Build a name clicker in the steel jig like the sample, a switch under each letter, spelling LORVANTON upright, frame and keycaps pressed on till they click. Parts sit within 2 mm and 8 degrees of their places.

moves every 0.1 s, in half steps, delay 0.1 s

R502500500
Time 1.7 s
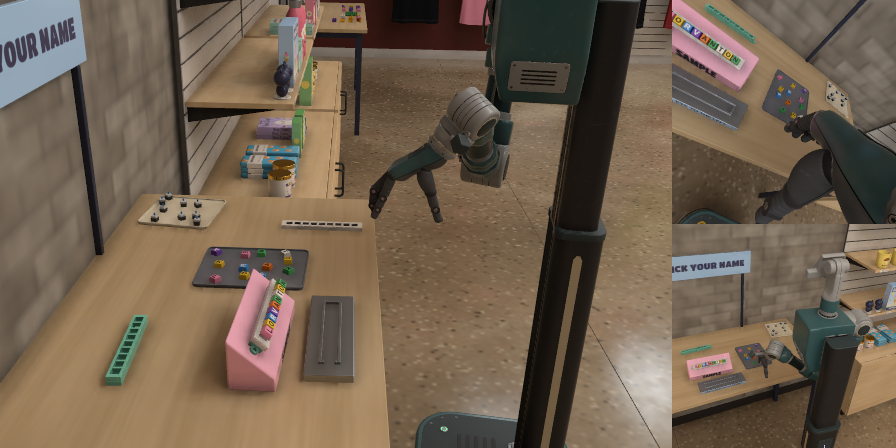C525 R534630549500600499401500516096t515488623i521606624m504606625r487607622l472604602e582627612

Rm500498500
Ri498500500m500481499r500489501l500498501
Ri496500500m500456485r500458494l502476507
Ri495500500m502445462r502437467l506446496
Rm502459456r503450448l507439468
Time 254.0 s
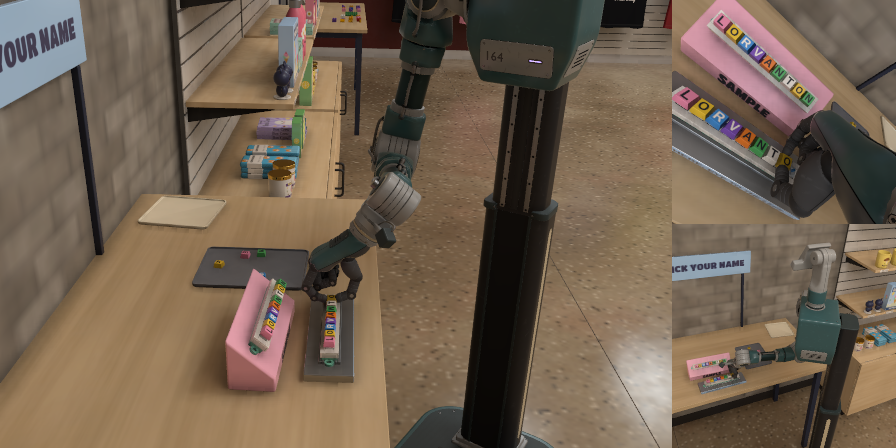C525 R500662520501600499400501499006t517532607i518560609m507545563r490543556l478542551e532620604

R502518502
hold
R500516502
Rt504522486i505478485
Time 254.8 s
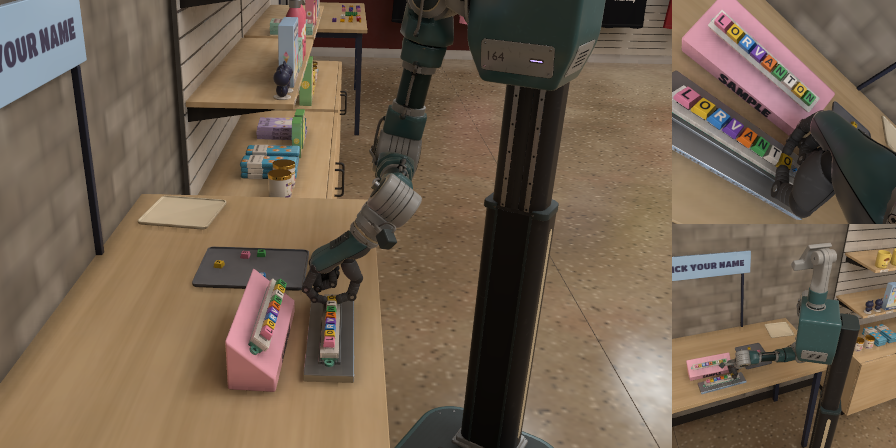C525 R500663520500600499400500499006t517532607i518561608m507545563r490543556l478542551e533620604

R500502502t500499500i500501500
R500500502t500498500i500502500
R502498502t500497500i500503500
R502490502t499497500i499503500
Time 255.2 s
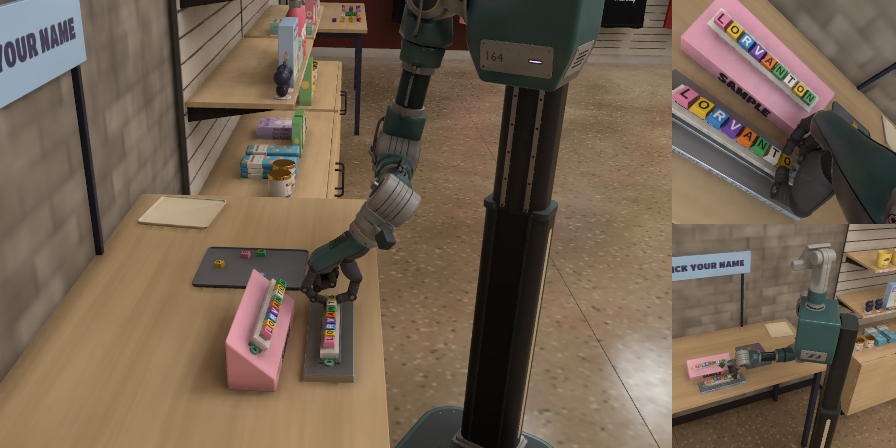C525 R500663520501600500400501499008t517531607i518562608m507545563r490543556l478542551e533621604

R504466500t499497500i499503500
R500440502500502500500t500499500m500499503r500499502l500499501
R491434520500514500500t501501500m500499507r501496504l501498505e492500496
R478446543500532502500m500498507r500499505l500499503e498500502
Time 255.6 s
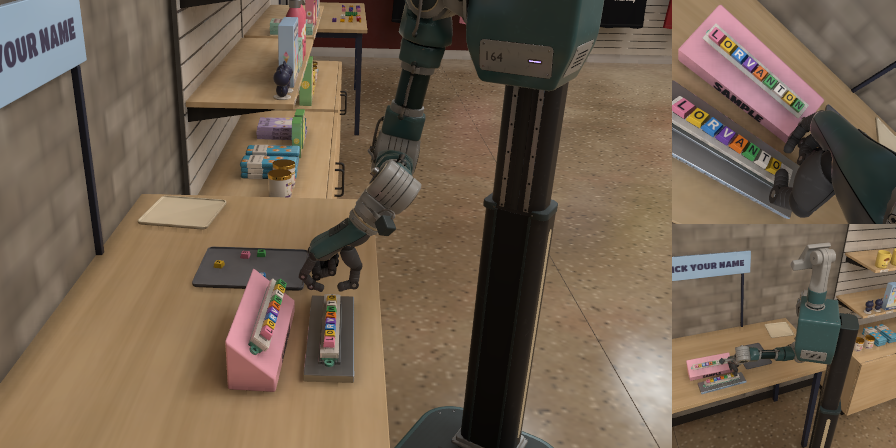C525 R500655521501600499400501500012t516528607i517565609m507544564r490542557l478541552e532621603

R458466576500554504500t501501500m499499507r500499503l501499505e507502510
R445482601502572504500i500500499m499500505r500501504l501499504e517502513
R436498617504582504500e519502513
R434508619504586504500r500501503l500499502
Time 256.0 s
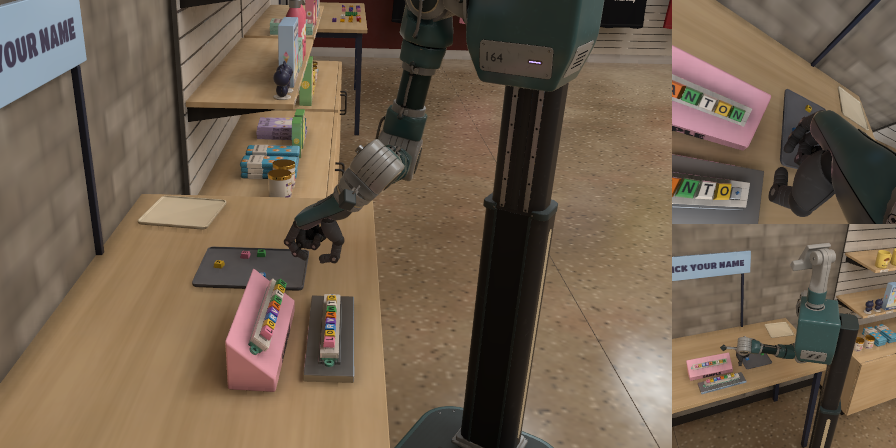C525 R490649537499600500408499538010t517529607i517565608m506543573r490541562l479539558e534621605

R432518617504586504500r500500502e531504489
R434524615504586502500i500499500m500500501l500500501e540506470
R436532617504584502500r500499501e532506458
R436538613506582502500r500499501e510502454
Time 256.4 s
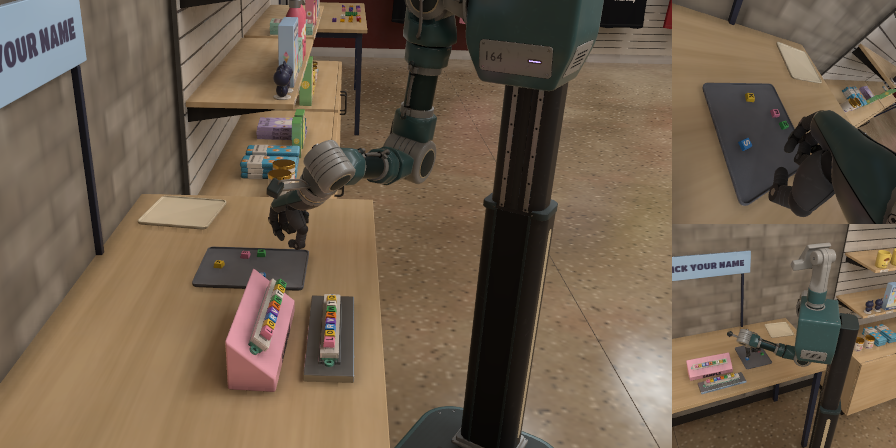C525 R477653560498600503444497583010t517529607i517565608m506543574r490541565l478539559e540622604

R441546605506574502500e488500461
R450548588504564502500e471496471
R465548564504546502500
R480542539502528502500
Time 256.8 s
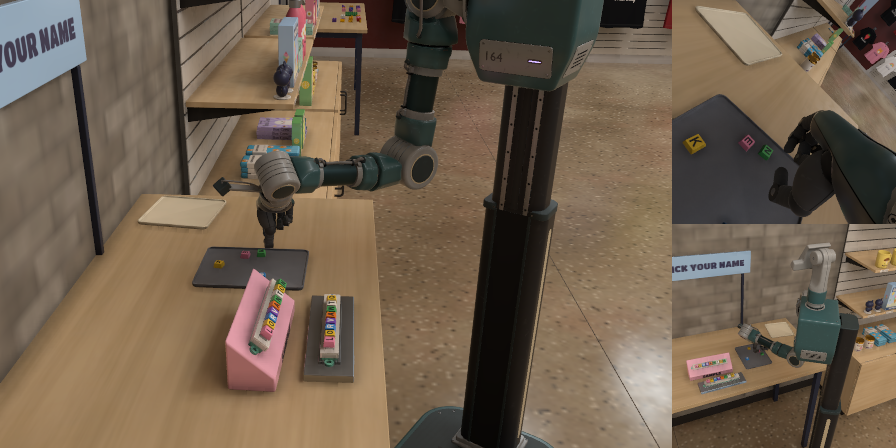C525 R465662579500600506489494599010t517529607i517565608m506543574r490540566l478539559e539622596

R495528518502514500500
hold
R502500500
hold
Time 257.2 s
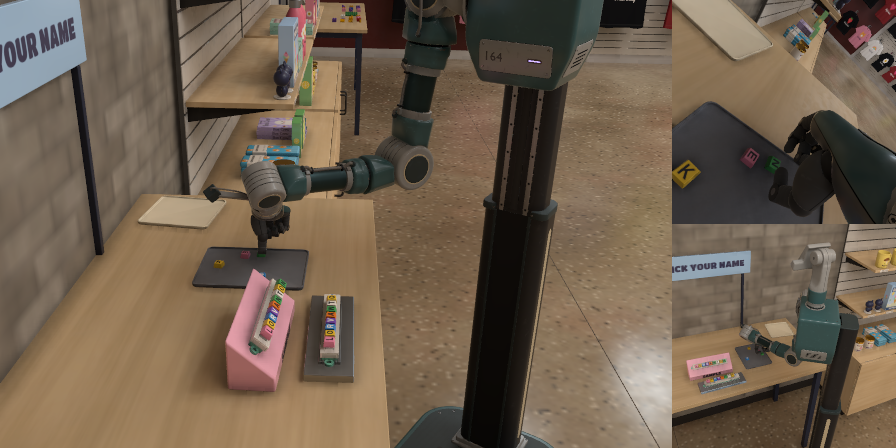C525 R464667583501600507499493600010t517529607i517565608m506543574r490540566l478539559e536621595

hold
R498510500
R494522500
R494526500
R498518500
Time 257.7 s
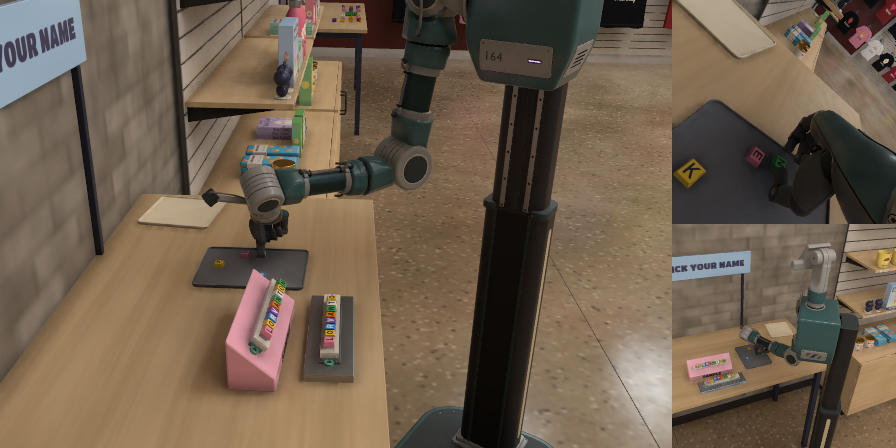C525 R463670583501600507498493600010t517529607i517565608m506543574r490540566l478539559e536621594

R502508500
hold
hold
Rt500502500i500497500
R502500502500502502500t500505500i500495500
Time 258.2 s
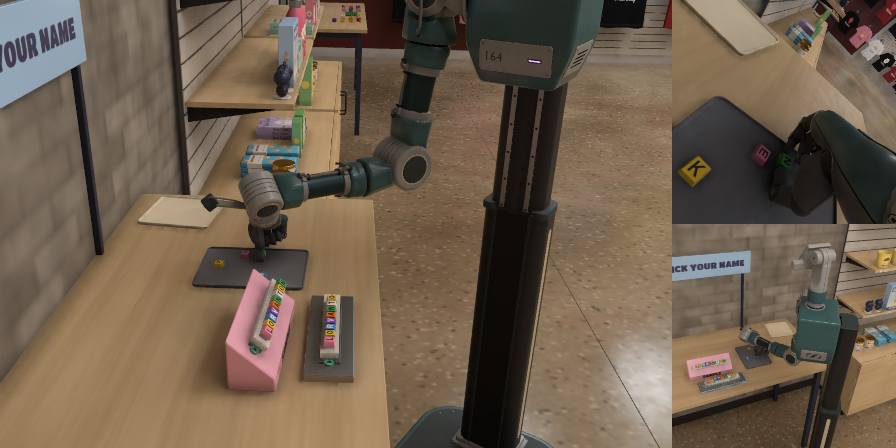C525 R462672583501600507498493600010t517529607i517565608m506543574r490540566l478539559e535621594

hold
Ri501495500
Rt500498499i500499499
Rt501500498i501497498m500500499l501500499
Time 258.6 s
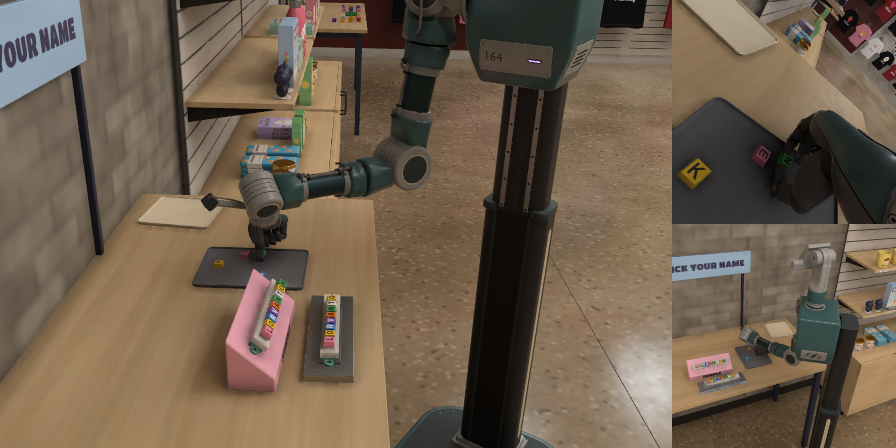C525 R462672583500600507499493600005t517532607i518561609m506543574r490540566l478539559e536621594

Rt501503497i501495497m500500497r500500497l501500497
Rt501505498i501494498
Rm500500497r500500497l501500497
R504496500t500506497i501493497m500500497r500500497l501500498
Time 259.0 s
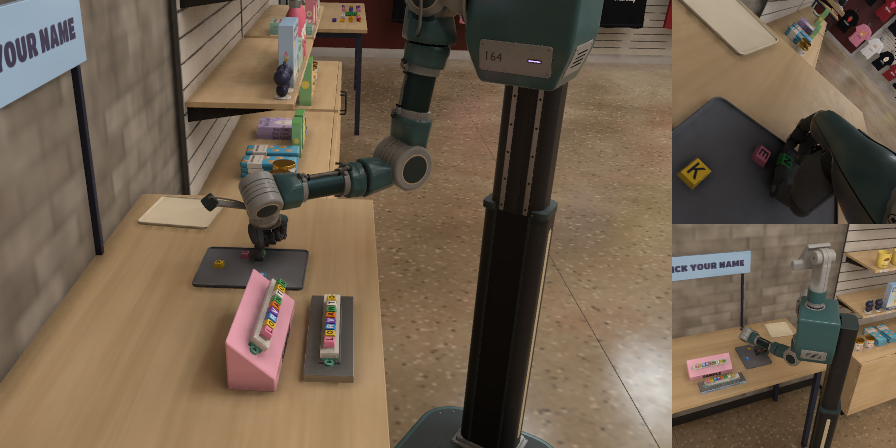C525 R462672583500600507499493600005t518532606i518561608m506543571r490540563l479539557e536621594

R504480500500498500500m500500497l500500498
R506466496t500506497m500500497r500500497l500500498
R521472483
R538494470m500500497r500501497l500501498
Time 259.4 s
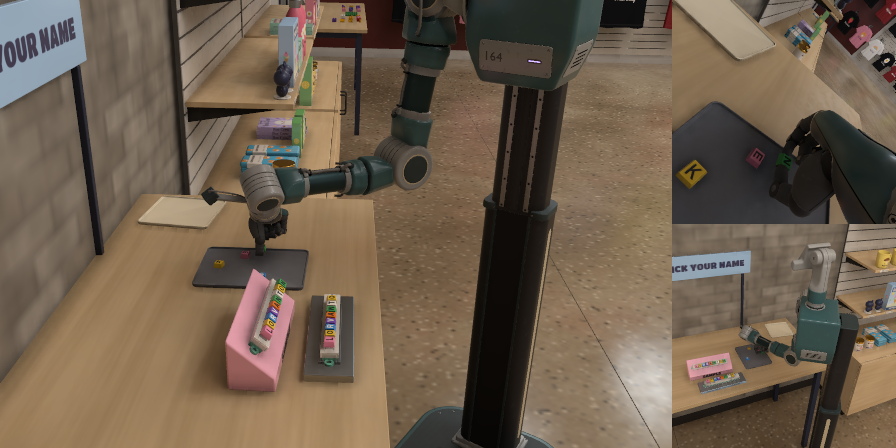C525 R463668582500600507498493600005t518532607i518560608m506543567r490540560l479539554e536621594

R542510470
R531512478m500500497l500501498
R517508489m500501498r499501498
hold
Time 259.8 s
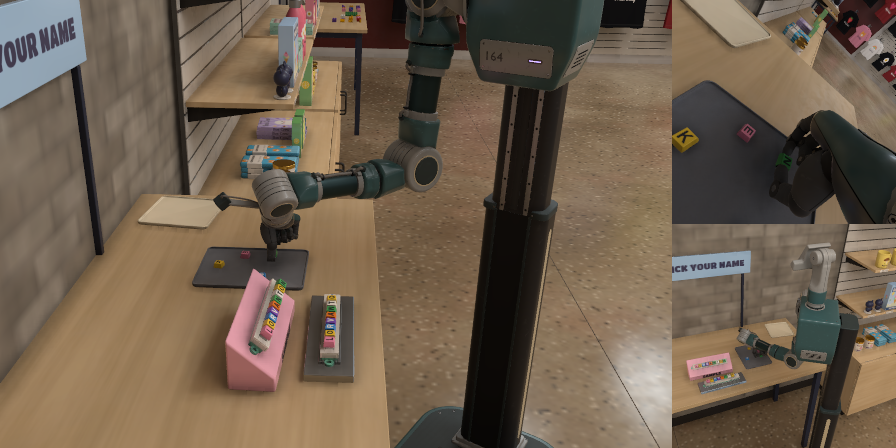C525 R469669577500600507498493600005t518532607i518560608m506543564r490541557l479540552e541622592

hold
Rm500501499r500502499l500501499
hold
R502500500500498500500
R502500500500496498500
R504504500500496498500
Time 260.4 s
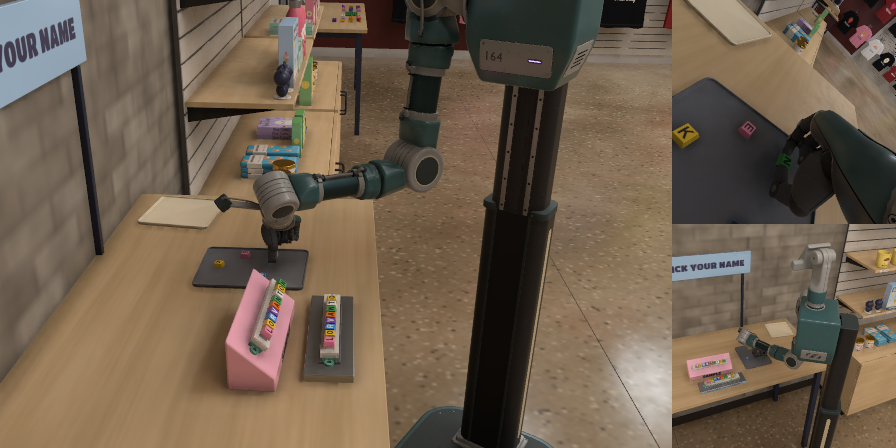C525 R470669577500600507498493600006t518532607i518560608m506545563r490543556l478541551e541622591

R504506500
R504508500
R502508500
R502506500
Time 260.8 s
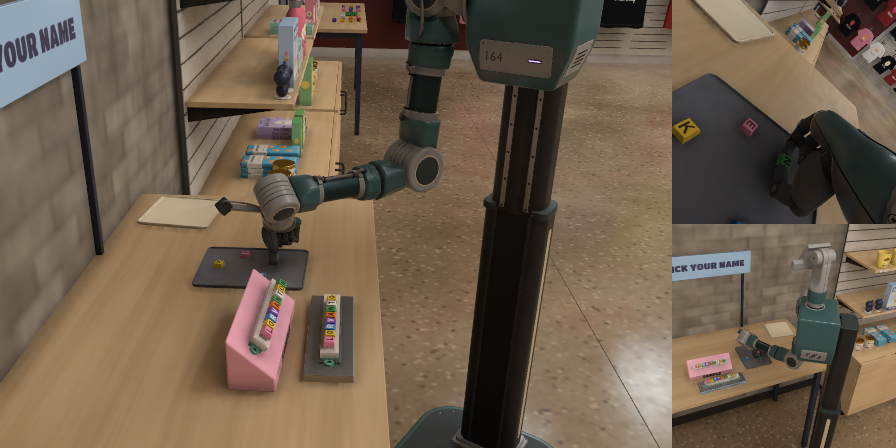C525 R470671577501600507496493600006t518532607i518560608m506545563r490543556l478541551e541622591

hold
R502500500
hold
hold
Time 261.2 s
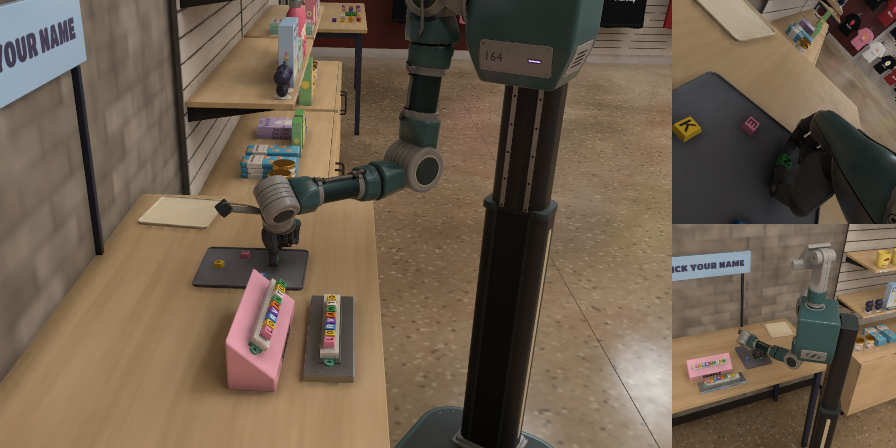C525 R470672577501600507496493600006t518532607i518560608m506545563r490543556l478541551e541622591

Rt499505498i501495498
Rt500502499i500498499
Rt500499500i500501500
Rt501498500
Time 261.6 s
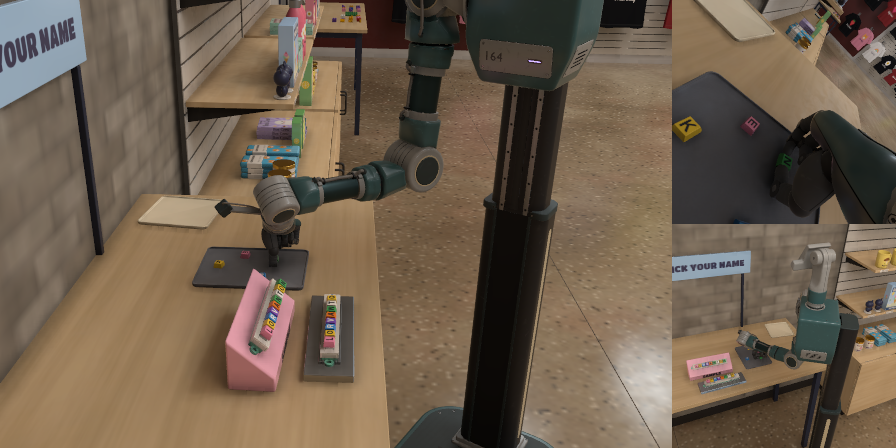C525 R470672577501600507496493600006t518532607i518561608m506545563r490543556l478541551e541622591

Rt500497500i500502500
Rt500497500i500503500
Rt500499500i500503500m500499505r500498504l500499503
Rm500499506
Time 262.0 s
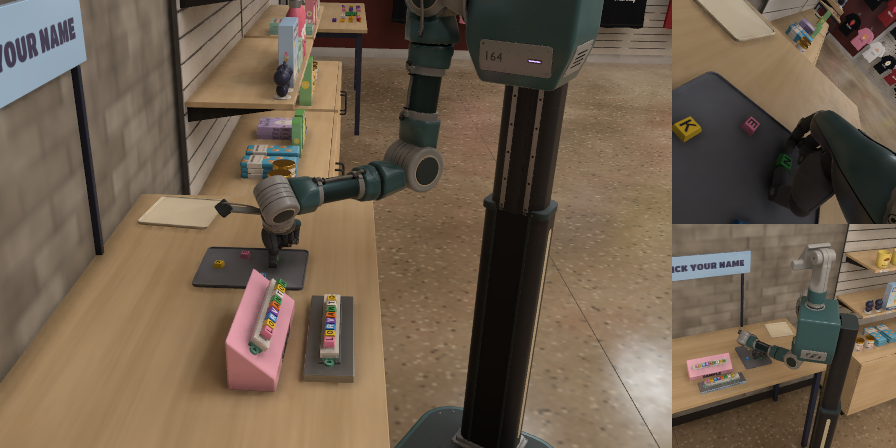C525 R470672577501600507496493600011t518529607i518563608m506545563r490543556l478541551e541622591

R502498500m500500506r500498507l501498506
Ri499501500m500500506r500500504l501499503
Rm500500505r500500502
R502496500m500499504r500500502l500500502
